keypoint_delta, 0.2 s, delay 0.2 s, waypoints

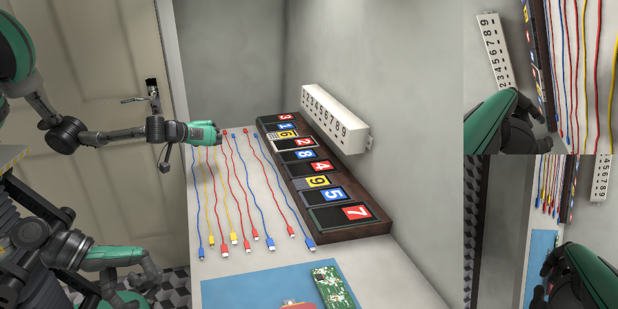R -180 494 315, 46 69 -56, 71 10 70, 5, tips 18 32 107, 18 62 108, 6 43 74, -10 40 66, -21 39 60. L -94 477 863, 17 54 82, -98 2 19, 12, tips 15 -28 125, 15 -65 125, 6 -44 74, -10 -40 66, -22 -39 60. Base. Camera 1418, -3 52 85, 100 6 0

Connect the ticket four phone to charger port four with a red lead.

R501500501503501502496500496t500500500i500500500m500500500r500500500l501500500 L501501501500499499500499499t501500499i499500500m500500500r500500499l501500500 B573513554
